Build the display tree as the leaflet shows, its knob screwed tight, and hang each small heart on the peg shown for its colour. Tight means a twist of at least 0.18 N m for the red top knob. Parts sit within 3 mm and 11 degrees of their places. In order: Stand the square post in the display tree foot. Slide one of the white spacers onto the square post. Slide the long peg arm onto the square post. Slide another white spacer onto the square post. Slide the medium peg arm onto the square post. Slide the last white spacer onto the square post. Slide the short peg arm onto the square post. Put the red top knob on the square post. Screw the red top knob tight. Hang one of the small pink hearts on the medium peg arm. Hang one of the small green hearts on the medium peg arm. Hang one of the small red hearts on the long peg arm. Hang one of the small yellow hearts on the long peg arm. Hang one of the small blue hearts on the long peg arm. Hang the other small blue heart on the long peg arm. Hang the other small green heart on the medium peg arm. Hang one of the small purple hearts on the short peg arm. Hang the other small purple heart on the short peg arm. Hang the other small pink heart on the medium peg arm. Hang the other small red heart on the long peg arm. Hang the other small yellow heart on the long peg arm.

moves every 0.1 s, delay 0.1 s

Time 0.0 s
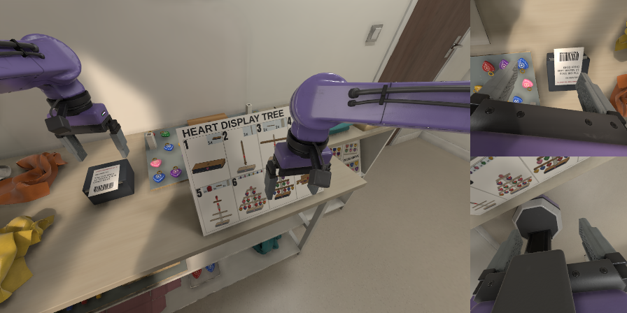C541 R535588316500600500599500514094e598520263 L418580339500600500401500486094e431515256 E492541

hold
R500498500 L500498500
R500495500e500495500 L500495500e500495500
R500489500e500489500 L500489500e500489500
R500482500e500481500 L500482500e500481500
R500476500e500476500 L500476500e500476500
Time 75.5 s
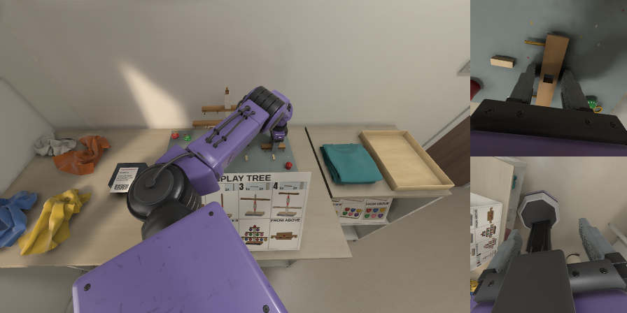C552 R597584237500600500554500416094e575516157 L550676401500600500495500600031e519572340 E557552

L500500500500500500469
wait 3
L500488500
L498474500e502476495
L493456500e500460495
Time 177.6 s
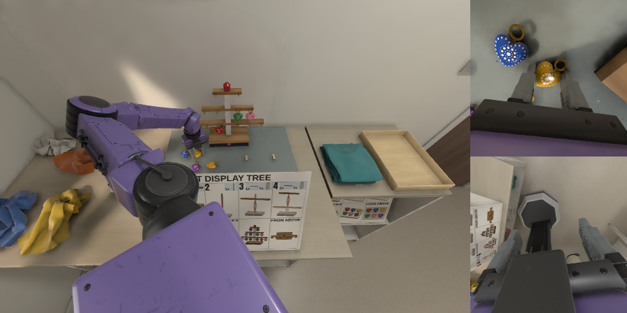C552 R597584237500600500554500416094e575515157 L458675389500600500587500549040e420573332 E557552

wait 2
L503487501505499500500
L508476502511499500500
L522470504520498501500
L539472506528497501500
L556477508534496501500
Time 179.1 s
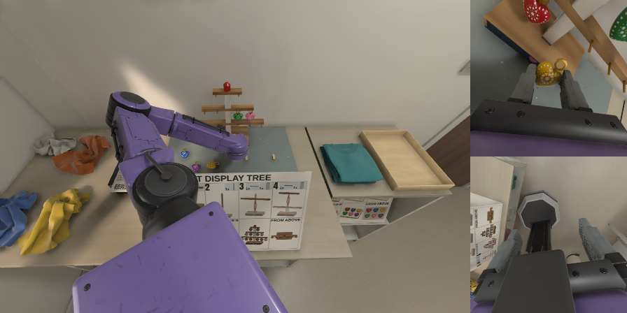C552 R597584237500600500554500416094e575515157 L509658397497558581583456535040e444581350 E557552

L568491518537498497500
L556492522536498497500
L542492523533499498500e565527500
L524495518523500499500
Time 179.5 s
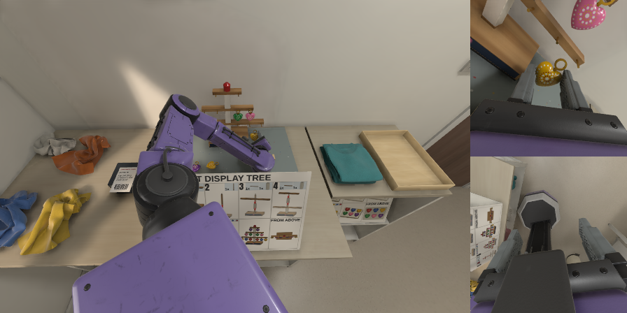C552 R597584237500600500554500416094e574515157 L530656403496520598580442515040e472590355 E557552

L511497510512500500500
hold
hold
hold
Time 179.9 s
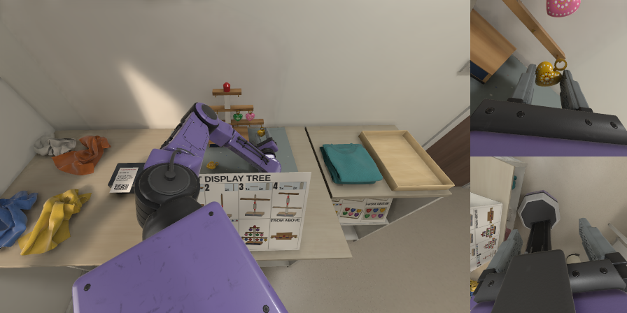C552 R597584237500600500554500416094e575516157 L535655407497505600580440506040e477593354 E557552

hold
L499500505503501501500
L499499510505503501500
L498500514505503501500
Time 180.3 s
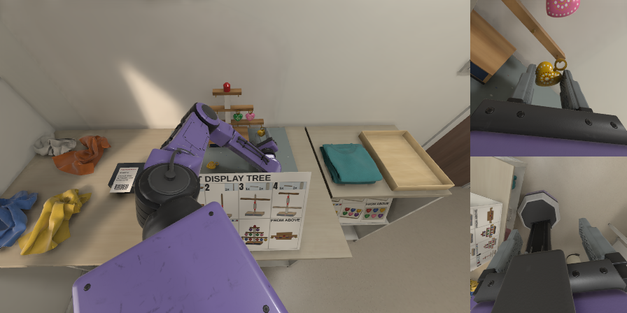C552 R597584237500600500554500416094e575516157 L535655408497504600580440505040e477594354 E557552

L498501516
L498503515
L499504513
L500503508
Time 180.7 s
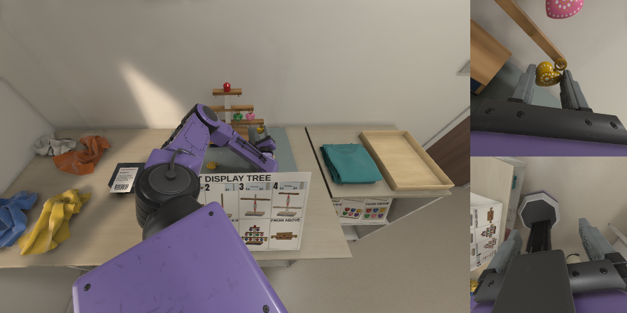C552 R597584237500600500554500416094e575516157 L534655413499500600580441501040e477595353 E557552

L500502504
hold
hold
hold
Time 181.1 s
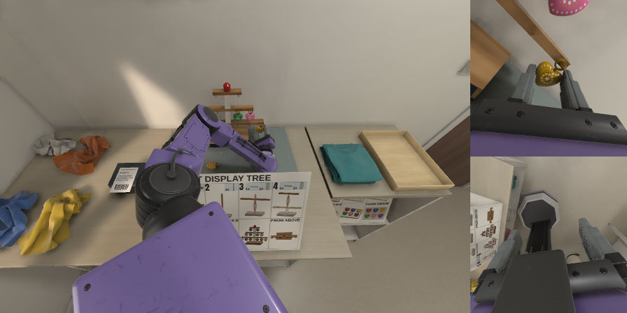C552 R597584237500600500554500416094e575516157 L534656414499500600580441501040e477595353 E557552

L500500500501500500515
L500500500501500500508
hold
hold
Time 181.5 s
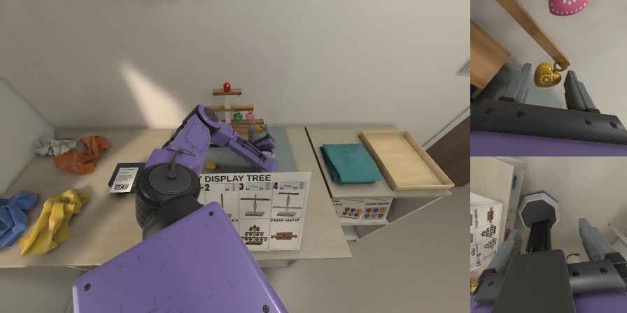C552 R597584237500600500554500416094e575516157 L534656414499499600580441500048e478595353 E557552

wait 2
L501499483
L500500467498499502500
L493501458490498509500
L481503461481495517500
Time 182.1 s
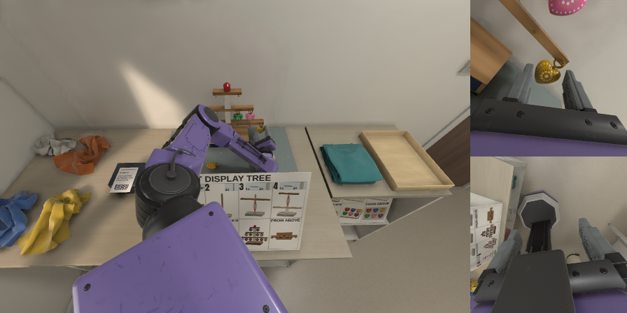C552 R597584236500600500554500416094e575516156 L534656408499501600581441501048e477594353 E557552

L466503466474495524500
L454503467470496527500
L443502467468499527500
L437502465467500526500
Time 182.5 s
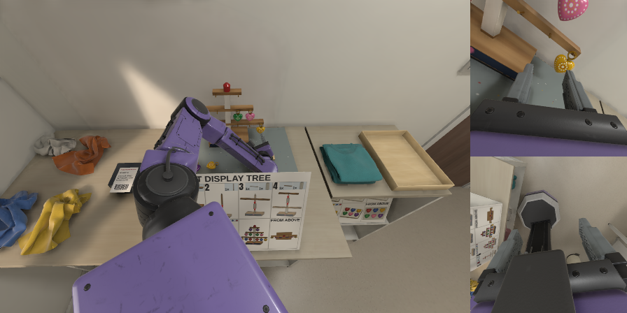C552 R597584237500600500554500416094e575516157 L523657396490528596593468519048e463586355 E557552

L434502464467502524500
L433501464468504523500
L432501465468506521500
L432501465467508519500e428484458
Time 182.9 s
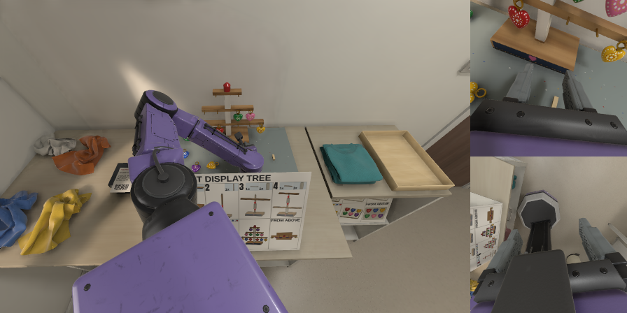C552 R597584237500600500554500416094e575516157 L502658385481557580598502522048e439580347 E557552

L431501465467509517500e432483451
L431500465467511516500e439480444
L431500466466512515500
L432500466466513513500
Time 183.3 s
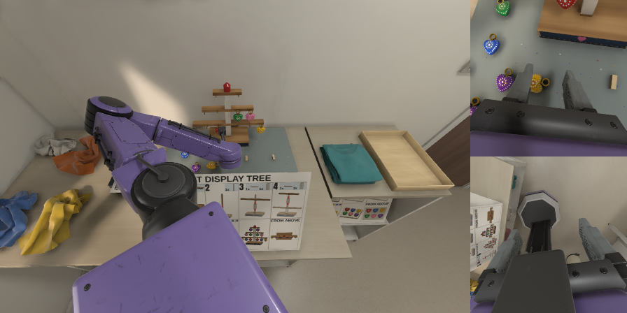C552 R597585237500600500554500416094e575515157 L479658373475578557596528505048e418574330 E557552

L432500466465514511500
L432500466464515508500
L433500466463516506500
L434501466462517504500
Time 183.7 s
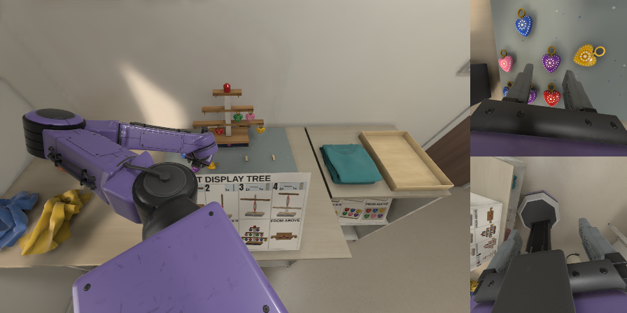C552 R597585237500600500554500416094e575516157 L456659362471592526590536476048e407567311 E557552

L437501468462517502500
L443502471462518500500
L453505475462517497500
L464507480464516495500
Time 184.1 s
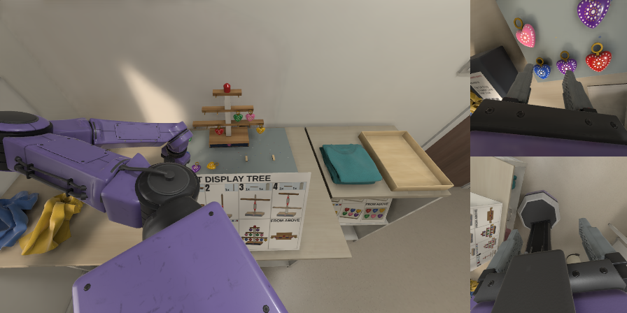C552 R597585237500600500554500416094e575516157 L436660351470595491581521446048e406560305 E557552

L478506487474511496500
hold
hold
hold
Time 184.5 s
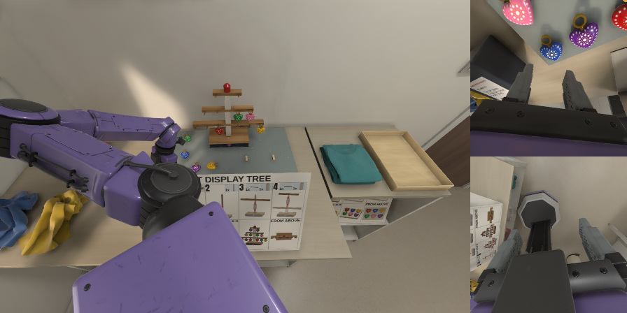C552 R597585236500600500554500416094e575516156 L429661347472591469574500433048e408559309 E557552

L500499499500500500500
L500500500
hold
L499507500500501500508e503500505
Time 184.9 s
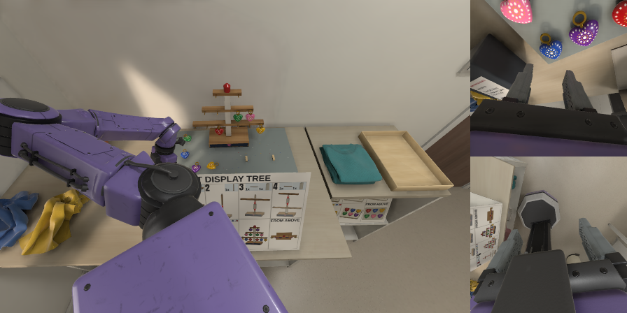C552 R597585237500600500554500416094e575516157 L429661347472591468574500433048e408559310 E557552

L497518498500503500500
L496528496500504500500
L495530496
L496527496
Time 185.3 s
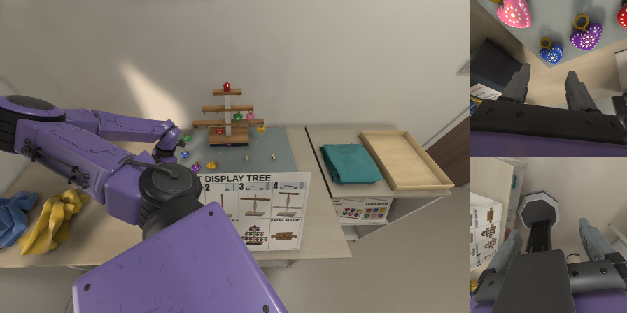C552 R597584237500600500554500416094e575516157 L428667346471590469572500431056e409561313 E557552

L496522497500501500500
L498516497
hold
hold
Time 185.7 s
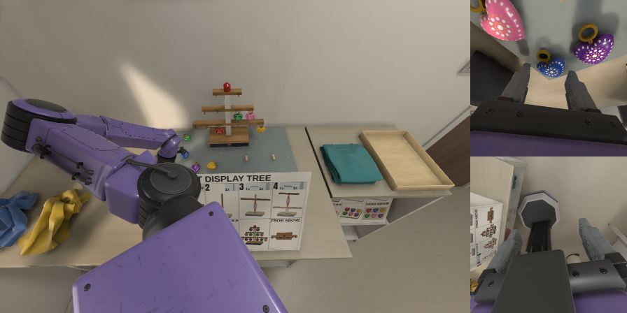C552 R597584237500600500554500416094e575516157 L427674345470590469571500430056e409563315 E557552

hold
hold
L500500500501500500480
hold
hold
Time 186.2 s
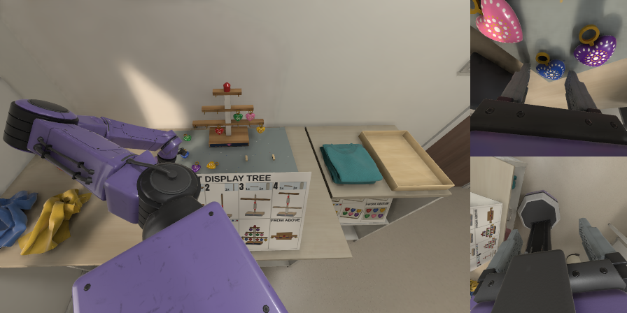C552 R597584237500600500554500416094e575516157 L427674345470591470571500430040e409563315 E557552

hold
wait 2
L501488502504500501500
L503478505509499502500
L510471514519498504500
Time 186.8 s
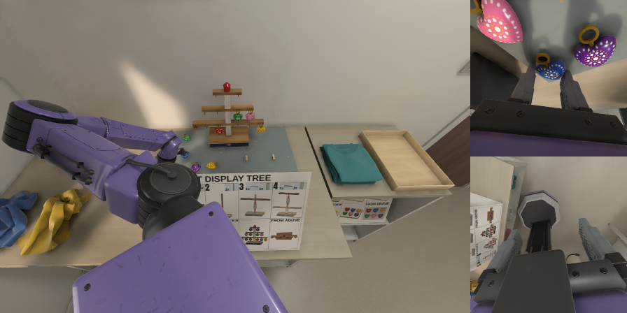C552 R597584236500600500554500416094e575516156 L427673345470591472571502430040e408562312 E557552

L519473524527498506500
L529479535534497506500
L535484542536497505500
L539488547537497503500
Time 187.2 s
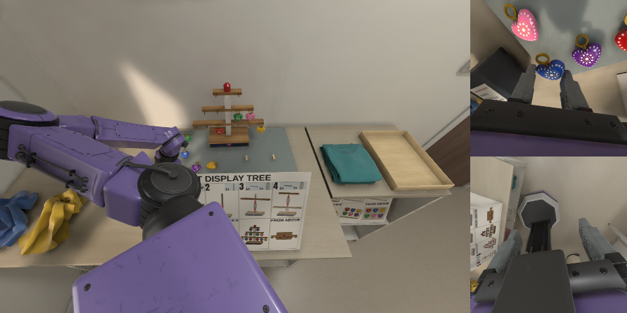C552 R597584237500600500554500416094e575516157 L433664354464593500572527437040e407560309 E557552

L541489549538498502500
L543491552538498500500
L544492553538499499500
L544493554538499497500
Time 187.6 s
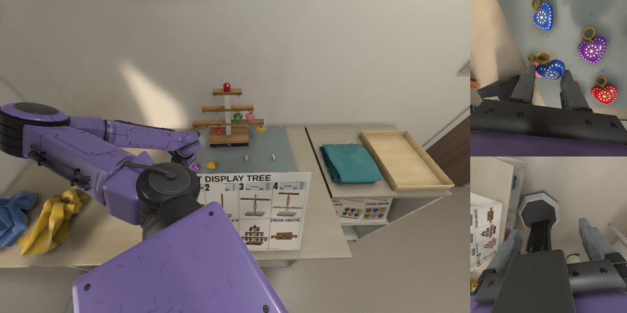C552 R597584237500600500554500416094e575516157 L447661370462585537573552456040e410566317 E557552

L543493555538500496500
L541493555538501495500
L537494555537502494500
L530494551535503494500
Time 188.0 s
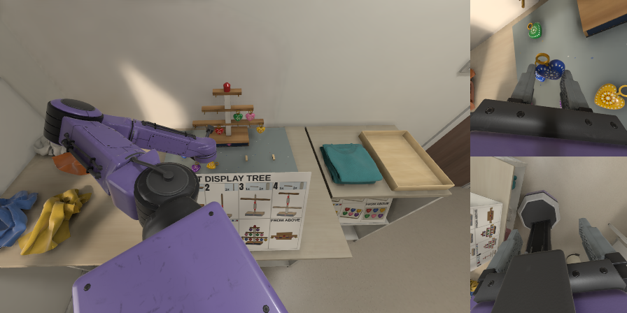C552 R597584237500600500554500416094e575516157 L460658388465563569576562482040e418573331 E557552

L522495545530504494500
L513497530520503496500
hold
hold
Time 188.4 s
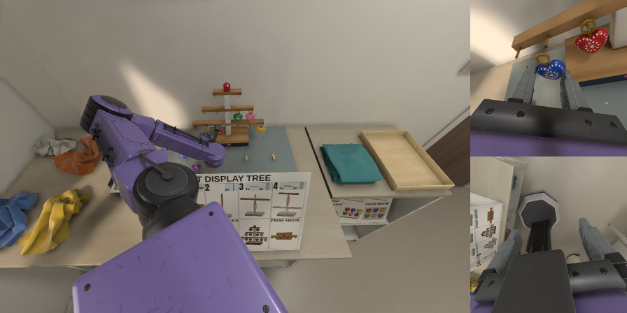C552 R597584236500600500554500416094e575516156 L468657402471540587580560499040e426576338 E557552

hold
hold
hold
hold
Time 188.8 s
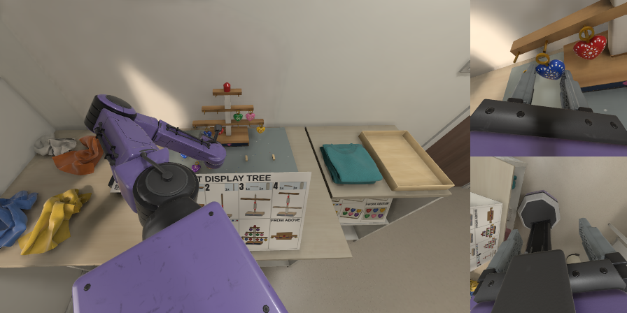C552 R597584237500600500554500416094e575516157 L468657403471539587580560499040e426576338 E557552

hold
L499500500
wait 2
L499501506501502499500
L499501511502503499500
L499502515502503499500
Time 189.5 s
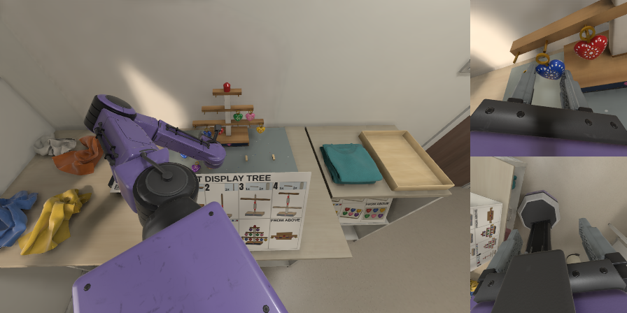C552 R597584237500600500554500416094e575516157 L468657404473538588580559499040e426576338 E557552

L499502515
L500503514
L500504513
hold
